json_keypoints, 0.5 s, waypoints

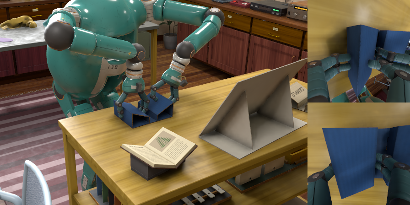R 393 -180 27, -3 -7 -100, 25 97 -8, 73, tips 0 -46 146, 12 44 147, -12 44 147. L 425 -55 34, -12 -50 -86, -22 -83 51, 35, tips 0 28 127, 12 -24 130, -12 -24 130. Base. Camera 1357 -1132 687, -61 68 -41, 74 67 1
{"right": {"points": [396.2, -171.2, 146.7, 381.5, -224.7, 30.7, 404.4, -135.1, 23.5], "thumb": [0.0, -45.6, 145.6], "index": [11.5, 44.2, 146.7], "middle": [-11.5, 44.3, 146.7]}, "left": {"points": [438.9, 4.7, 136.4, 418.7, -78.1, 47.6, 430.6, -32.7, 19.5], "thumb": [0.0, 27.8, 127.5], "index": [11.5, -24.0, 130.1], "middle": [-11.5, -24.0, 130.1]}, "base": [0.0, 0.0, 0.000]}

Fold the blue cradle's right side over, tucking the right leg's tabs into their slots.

{"right": {"points": [396.9, -173.0, 144.7, 384.0, -218.8, 28.0, 403.0, -144.5, 22.1], "thumb": [0.0, -38.8, 145.3], "index": [11.5, 39.2, 146.3], "middle": [-11.5, 39.2, 146.2]}, "left": {"points": [438.3, 3.9, 135.0, 418.1, -76.2, 44.4, 429.1, -33.8, 18.6], "thumb": [0.0, 25.8, 128.5], "index": [11.5, -23.0, 130.1], "middle": [-11.5, -23.0, 130.1]}, "base": [0.0, -0.1, 0.000]}
